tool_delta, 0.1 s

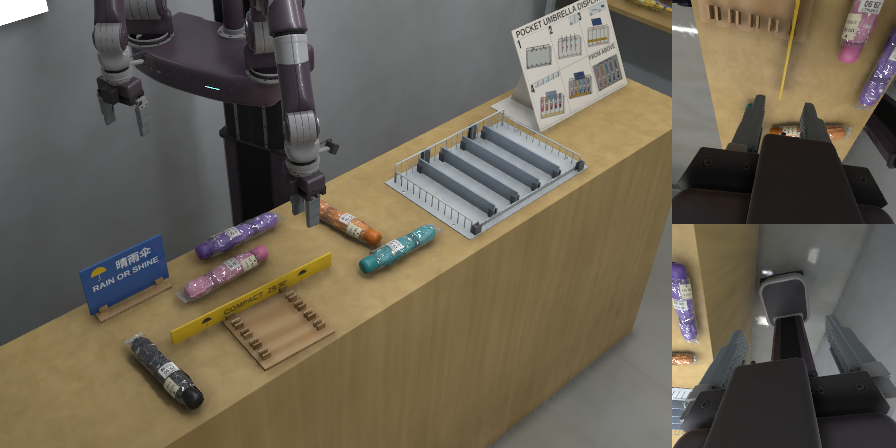R -502 1068 1683, 0 100 0, -88 0 48, 94. L -74 1134 1418, 1 100 0, -60 0 80, 44. Base. Camera 2277, 0 63 77, 100 1 0

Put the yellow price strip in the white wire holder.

R500500500500500500500 L517500509500500501480
